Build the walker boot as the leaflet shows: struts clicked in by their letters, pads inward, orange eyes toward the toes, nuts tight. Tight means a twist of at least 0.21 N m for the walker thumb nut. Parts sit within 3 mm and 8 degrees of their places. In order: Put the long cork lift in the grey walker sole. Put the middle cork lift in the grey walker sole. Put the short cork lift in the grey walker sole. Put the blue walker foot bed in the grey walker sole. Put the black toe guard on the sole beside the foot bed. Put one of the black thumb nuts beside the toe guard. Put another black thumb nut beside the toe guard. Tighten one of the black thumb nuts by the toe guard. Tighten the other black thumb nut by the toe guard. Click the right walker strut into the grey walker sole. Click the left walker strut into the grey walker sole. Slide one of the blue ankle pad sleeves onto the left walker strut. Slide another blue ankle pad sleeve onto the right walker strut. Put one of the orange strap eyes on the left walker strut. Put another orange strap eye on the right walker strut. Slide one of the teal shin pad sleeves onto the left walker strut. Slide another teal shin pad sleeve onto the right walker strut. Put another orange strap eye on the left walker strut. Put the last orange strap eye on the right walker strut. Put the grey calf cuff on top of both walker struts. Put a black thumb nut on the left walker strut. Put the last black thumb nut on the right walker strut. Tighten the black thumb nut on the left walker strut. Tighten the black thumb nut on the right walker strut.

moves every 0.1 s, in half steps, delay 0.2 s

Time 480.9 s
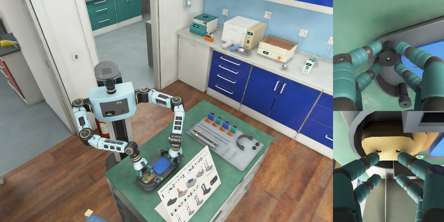C542 R467808435544581461567500574024t518480631i519520631m481520631r481480631e370763481 L511807467500600500419500441017t518517631i519483631m481483631r481517631e515748543

L498500500500346500500
L498498500500346500500
L498498500502344500500
L498500500502344500500
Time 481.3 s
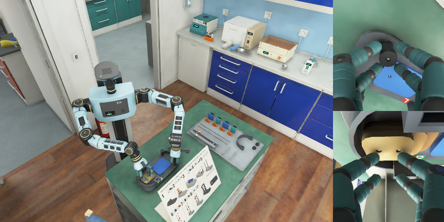C542 R467808435544581461567500574024t518480631i519520631m481520631r481480631e370763481 L512807467500600499494499400017t518517631i519483631m481483631r481517631e515747543

Rt501497501 L498500500502344500500e496494496
L498500500500344500500
L498498500500344500500
L498500500500344500500
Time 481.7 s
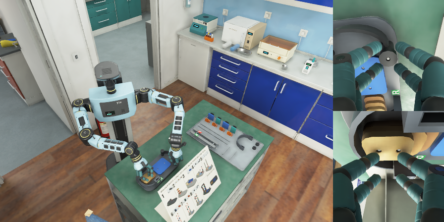C542 R467808435544581461567500574024t519480631i519520631m481520631r481480631e370763481 L512807467500600500581500441017t518517631i519483631m481483631r481517631e514746543

L498500500500346500500t500495500i500505500m500505500r500496500
L498500500500346500500e496490494
L498500500500354500500t500495500i500505500m500505500r500496500
L498498500500394500500t500495500i500505500m500505500r500496500
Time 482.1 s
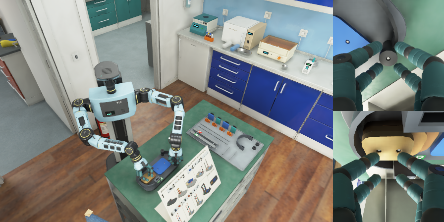C542 R467808435544581460567500574024t519480631i519520631m481520631r481480631e370763481 L511808467500600500597500524011t518514631i519486631m481486631r481514631e514746543

L498498500500440500500t500495500i500505500m500505500r500496500
Lt500495500i500505500m500505500r500496500
Lt500500499i500506500m500503500r500496501
L498500500t500501499m500500499r500496500
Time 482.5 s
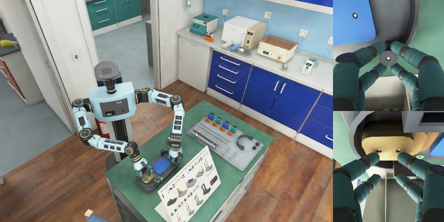C542 R467808435544581460567500574024t519480631i519520631m481520631r481480631e370763481 L511807467500600500575500566003t518510632i519490632m481490631r481510631e514745543

Ri500501501 Li500505499r500495500
Lt500496499i500505497m500505498r500496498
Lt500492497i500511494m500511495r500491495
L498500500500526500500t500488495i500516491m500517493r500485492
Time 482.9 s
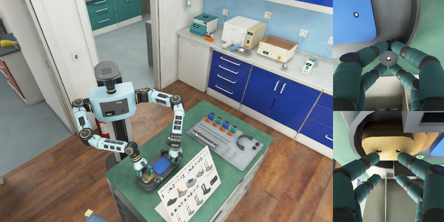C542 R467807435544581460567500574024t519480631i519520631m481520631r481480631e370763481 L511807467500600500575500566002t518511631i519492632m481490631r481508632e514745543

Ri500501501 L498498500500570500500t500492497i500512494m500512495r500490495
L498498500500612500500
L500498500500636500500r500490495
L500498500500646500500t500493497i500513494m500512494r500488494
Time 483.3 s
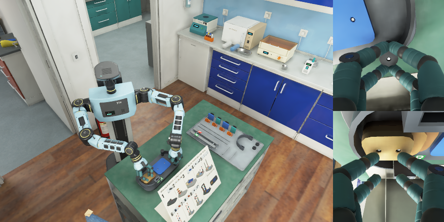C542 R467807435544581461567500574024t519480631i519520631m481520631r481480631e370763481 L511808467500600500591500541000t519507630i519494630m481494630r481507630e514745543

L500498500500648500500t500492496i500515493m500514493r500487493
L498498500500648500500t500491496i500516492r500486493
L498498500500648498500
L498498500500648498500t499492496m500514493e498500498
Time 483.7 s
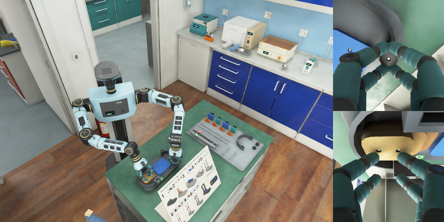C542 R467807435544581461567500575024t519480631i519520631m481520631r481480631e370763481 L511808467500600500592500460000t519506630i519494631m481494630r481506630e515747543

L498498500500648500500
L498498500500648500500
L498498500500648500500
L498498500500648500500i500513493
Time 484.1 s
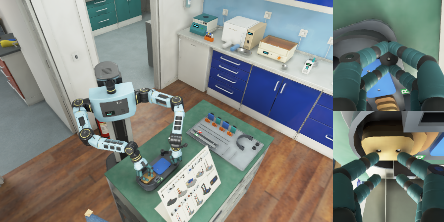C542 R467807435544581461567500574024t519480631i519520631m481520631r481480631e370763481 L511808467500600500542500409000t519504629i519496630m481494630r481506630e514747543

L498498500500648500500
L498498500500648500500e498498496
Rt500498500i500502500 L498498500498648500500
L498496500498624500500t500497498i500509494m500511494r500489494
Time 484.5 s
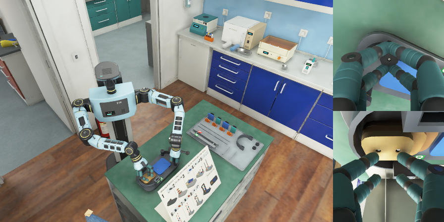C542 R467807435544581461567500575024t519479631i519519631m481520631r481480631e370763480 L512808467500600500461500408000t519503628i519497630m481495630r481506630e515748543

L496498500498580500500t500507501i500497498m500499498r500501498
Ri500502501 Lt499519503i500483501m500485501r500514501
Lt499520503i500478502m500479502r500518501
L498496500t499521502i500478502m500478502r500520501
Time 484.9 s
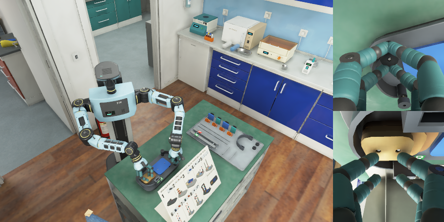C542 R467808435544581461567500574024t518479631i519520631m481520631r481480631e370763480 L512808467500600500413500451000t519509629i519493629m481493629r481509630e515748543

Ri500503501 Lt500510500i500487500m500487500r500512500
Lt500504500i500495500m500495500r500505500
Lt500499500
Rt501499501 Li500501500m500501500r500499500
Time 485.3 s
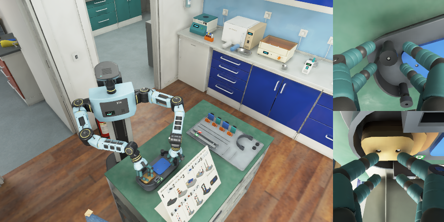C542 R467808435544581461567500574024t518479631i519520631m481520631r481480631e370763481 L511807467500600500412500452038t518527631i519473631m481473631r481527631e515748543

hold
Ri500503502
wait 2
Rt501498501 L496500508506506502500
L491500514512510505500
L489500520516514507500
Ri500503501 L489498520516514507500
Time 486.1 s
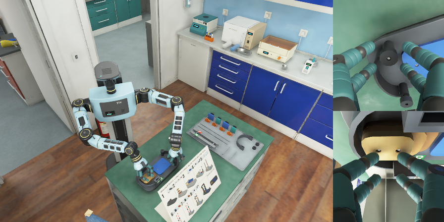C542 R467807435544581461567500575024t519480631i519520631m481520631r481480631e370763480 L511807467499600501412500453036t518526631i519474631m481474631r481526631e515748543

L491498516512512505500
Rt500499501 L494500510508506502500
L496500504
Lt500495500i500505500m500505500r500495500
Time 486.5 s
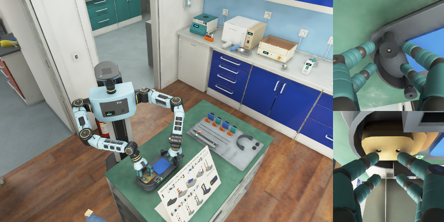C542 R467807435544581461567500575024t519480631i519520631m481520631r481480631e370763481 L510807470496600508409500459036t518526631i519474631m481474631r481526631e514748542

hold
Lt500495500i500505500m500505500
Lt500495500i500505500m500505500r500495500
Lt500495500i500505500m500505500r500495500
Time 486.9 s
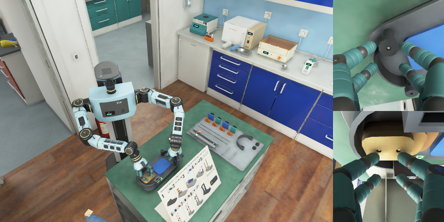C542 R467807435544581461567500574024t518480632i519520631m481520631r481480631e370763481 L510807471496599510408500460028t518522631i519477631m481477631r481523631e514748542

Rt501498500 Lt500500499i500505500m500505500
Lt500501500i500499500m500505500r500495500
Ri500503500 Li500500499m500505500r500495500
Lm500505500
